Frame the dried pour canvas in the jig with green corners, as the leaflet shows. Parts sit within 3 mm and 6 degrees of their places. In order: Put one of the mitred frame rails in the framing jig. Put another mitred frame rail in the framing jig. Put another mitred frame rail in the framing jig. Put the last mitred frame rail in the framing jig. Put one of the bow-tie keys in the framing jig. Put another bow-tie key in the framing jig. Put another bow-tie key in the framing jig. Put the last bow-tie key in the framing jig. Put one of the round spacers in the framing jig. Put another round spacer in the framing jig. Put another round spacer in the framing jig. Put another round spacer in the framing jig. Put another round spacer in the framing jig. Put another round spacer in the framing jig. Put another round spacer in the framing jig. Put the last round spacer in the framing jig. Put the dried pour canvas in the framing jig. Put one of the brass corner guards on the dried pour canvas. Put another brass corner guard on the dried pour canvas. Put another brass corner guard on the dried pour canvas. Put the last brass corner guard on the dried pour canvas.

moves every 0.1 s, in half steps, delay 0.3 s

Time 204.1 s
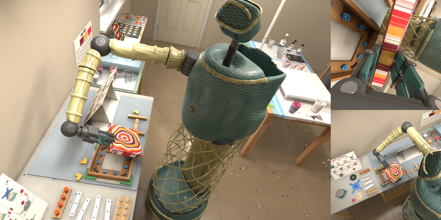C542 R457763464584552515551414510034e434664551

R492510486500508500500
hold
R502498501501500498500
hold
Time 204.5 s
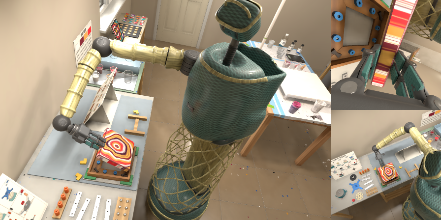C542 R447762455583556493556417497034e434670558

R501502498
R501516498502502497500e501530506
R501530498503502495500e502540501
R498530503
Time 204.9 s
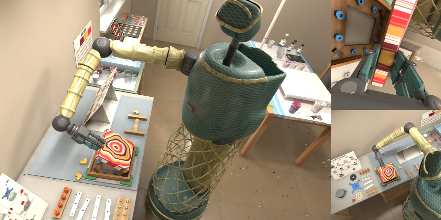C542 R447762454583556492556417496034e434670558

R493524500
R491518499
R493516500502500501520
R494510501
